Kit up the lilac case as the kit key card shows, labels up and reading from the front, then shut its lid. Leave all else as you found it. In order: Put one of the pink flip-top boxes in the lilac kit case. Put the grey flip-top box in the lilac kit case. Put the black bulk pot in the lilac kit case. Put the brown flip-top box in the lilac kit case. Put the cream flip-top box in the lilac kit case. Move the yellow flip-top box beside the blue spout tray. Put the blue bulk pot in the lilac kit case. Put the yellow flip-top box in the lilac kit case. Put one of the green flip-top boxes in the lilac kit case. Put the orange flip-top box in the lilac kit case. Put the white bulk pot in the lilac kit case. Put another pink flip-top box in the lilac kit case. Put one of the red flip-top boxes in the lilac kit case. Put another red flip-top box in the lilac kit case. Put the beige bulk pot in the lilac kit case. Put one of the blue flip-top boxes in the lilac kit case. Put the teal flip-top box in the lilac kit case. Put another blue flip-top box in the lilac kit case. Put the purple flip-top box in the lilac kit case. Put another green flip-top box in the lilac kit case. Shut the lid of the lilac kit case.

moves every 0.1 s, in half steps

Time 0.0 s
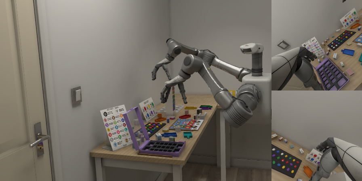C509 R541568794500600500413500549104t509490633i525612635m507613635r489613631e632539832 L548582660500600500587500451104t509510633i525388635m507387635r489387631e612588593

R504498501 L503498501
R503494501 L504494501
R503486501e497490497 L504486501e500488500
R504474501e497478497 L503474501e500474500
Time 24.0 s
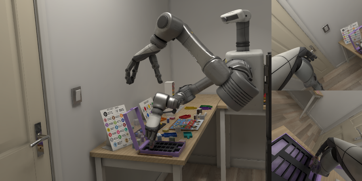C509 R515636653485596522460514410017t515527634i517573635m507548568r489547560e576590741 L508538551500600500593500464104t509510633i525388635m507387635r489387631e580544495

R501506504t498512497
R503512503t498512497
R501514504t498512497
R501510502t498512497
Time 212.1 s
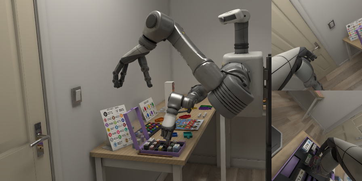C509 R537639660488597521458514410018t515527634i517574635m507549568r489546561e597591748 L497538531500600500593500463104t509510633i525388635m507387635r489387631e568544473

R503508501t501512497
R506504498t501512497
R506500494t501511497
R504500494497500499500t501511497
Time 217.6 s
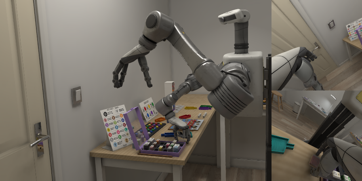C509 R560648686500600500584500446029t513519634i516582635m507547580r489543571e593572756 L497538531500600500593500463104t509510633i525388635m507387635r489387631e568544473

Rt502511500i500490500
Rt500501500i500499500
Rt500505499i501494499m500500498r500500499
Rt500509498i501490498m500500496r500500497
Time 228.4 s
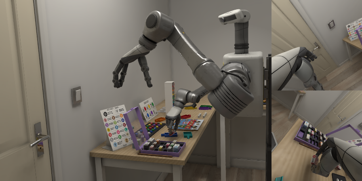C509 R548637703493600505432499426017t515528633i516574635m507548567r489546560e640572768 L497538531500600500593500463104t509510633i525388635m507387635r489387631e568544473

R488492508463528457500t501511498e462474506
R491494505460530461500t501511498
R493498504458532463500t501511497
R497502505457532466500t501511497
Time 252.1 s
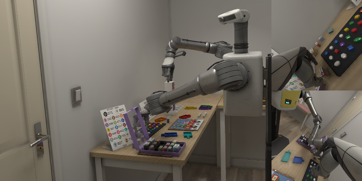C509 R552565754499600500456499410024t514523634i517579635m507547580r489543571e646524771 L499638717488598483584501446029t513481634i517417636m506453580r489456571e524577623

L501522497
L501518497
L501512497
L501506497
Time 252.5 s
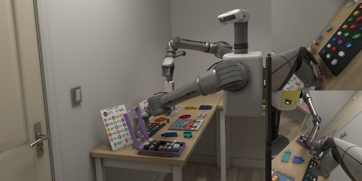C509 R552565754499600500456499410024t514523634i517579635m507547580r489543571e646524770 L500643717488598482585501447029t513481634i517417636m506453580r489456571e526579624

L501500496
hold
hold
Lt500498500i499502500
Lt501495500i500505500
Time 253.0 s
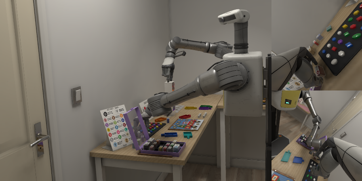C509 R552565754499600500456499410024t514523634i517579635m507547580r489543571e646524770 L500644717488598483585501447028t514480634i516418636m506453580r489456571e526579623

Li500505500
Lt501496500i500506500
Lt501496500i500506500
hold
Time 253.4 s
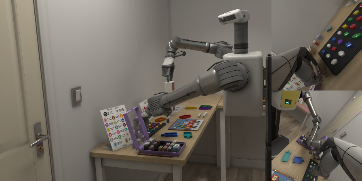C509 R552565754499600500456499410024t514523634i517579635m507547580r489543571e646524770 L499644717488598483585501447021t514475634i516424636m506453580r489456571e526579623

Lt501497500
Li500504499
Lt501493499i501509498m500500498r500500498
Lt501488497i502513496m500500496r500500497
L501496497t501488497r500500497
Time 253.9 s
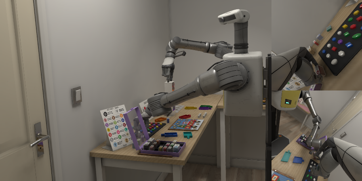C509 R552565754499600500456499410024t514523634i517579635m507547580r489543571e646524770 L499644717488598483585501447018t515474634i517427635m506453578r489456569e526579623

L501490497t501487497i501513497m500500497r500500497
L501480497t501487497m500500497r500500497
L501468497t501487497m500500497r500500497
L503464497t501487497m500500497r500499497
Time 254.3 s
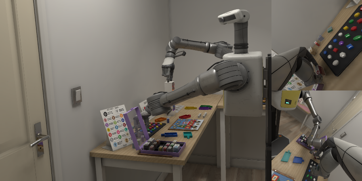C509 R552565754499600500456499410024t514523634i517579635m507547580r489543571e646524770 L499640717488598483585501447017t515473634i517427635m506453574r489456566e524578623

L503474497t501487497m500500497r500499497
Lt501487497m500500497r500499497
Lt501487497m500500497r500499497
Lt501487497m500499497
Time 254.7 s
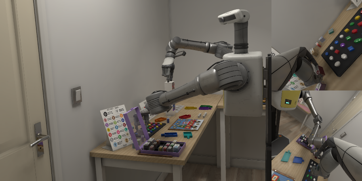C509 R552565754499600500456499410024t514523634i517579635m507547580r489543571e646524770 L500637717488598483585501447017t515473634i516427635m507453570r489455562e524576623

L505496496500502500500t501487497r500499498
L525488492501512504500t501487497r500499499
L548482484501524508500t501487497e481498475
L571478472502538512500t501487497e470494459
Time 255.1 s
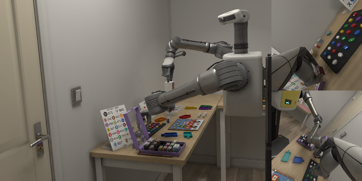C509 R552565754499600500456499410024t514523634i517579635m507547580r489543571e646524770 L504635716483597484580504440018t515473634i516427635m507452568r489454560e521576620

L584476462502548514500t501487497e464494447
L590476447503554516500t501487497e461494439
L586478440502556514500t501487497e459490433
L579482432502558512500t501487497e460486429
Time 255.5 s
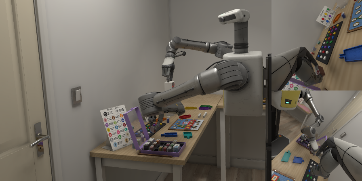C509 R552565754499600500456499410024t514523634i517579635m507547580r489543571e646524771 L522630707468595496550514415018t515473634i516427635m507452568r489454560e513575607

L571484428501558510500t501487497e460480425
L563486422501560510500t501487497e462478418
L553488417501558508500t500487497e464474411
L540494415500556506500t500487497e469472407
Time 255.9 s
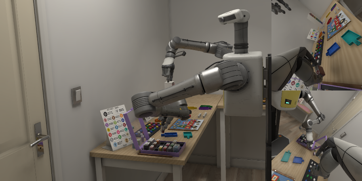C509 R552565754499600499456499410024t514523634i517579635m507547580r489543571e646524771 L535627692462591513509518402017t515473634i516427635m507452568r489454560e505571589

L526500420500554506500t500487497e473466404
L512506429499550504500t500487497e480466412
L500512441499542503500t500487497e486468425
L493520460499528503500t500487497
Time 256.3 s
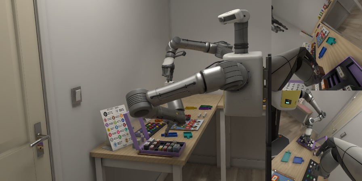C509 R552565753499600500456499410024t514523634i517579635m507547580r489543571e646524771 L538628678464590526473517405018t515473634i516427635m507452568r489454560e500564571

L492526475499518503500t500487497
L496518487t500487497
L498506494t500487497
Lt500487497
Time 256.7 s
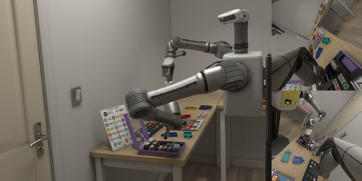C509 R552565754499600500456499410024t514523634i517579635m507547580r489543571e646524771 L537632675466589529466516407018t515473634i516427635m507452568r489454560e500565566

Lt500487497
Lt500487497
L503498495t500487497
L504498492t500487497
L504510492t500487497
L501522496t500487497
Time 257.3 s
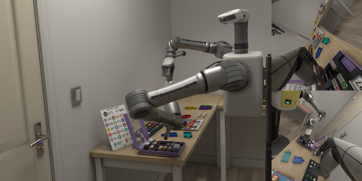C509 R552565754499600500456499410024t514523634i517579635m507547580r489543571e646524771 L537633674466589528466516407018t515473634i516427635m507452568r489454560e501565566

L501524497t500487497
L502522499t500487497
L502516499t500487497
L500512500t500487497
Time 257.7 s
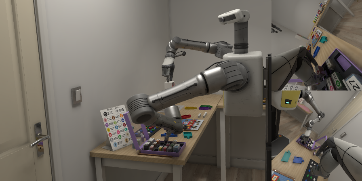C509 R552565754499600500456499410024t514523634i517579635m507547580r489543571e646524771 L537638674466590528466516407018t515473634i516427635m507452568r489454560e502570565

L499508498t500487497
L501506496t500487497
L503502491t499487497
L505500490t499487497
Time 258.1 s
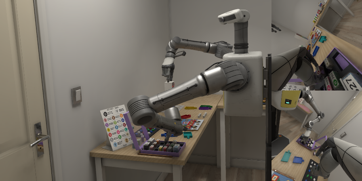C509 R552565754499600500456499410024t514523634i517579635m507547580r489543571e646524771 L537640674466589529466516407011t515469633i517432634m507452568r489454560e503571565

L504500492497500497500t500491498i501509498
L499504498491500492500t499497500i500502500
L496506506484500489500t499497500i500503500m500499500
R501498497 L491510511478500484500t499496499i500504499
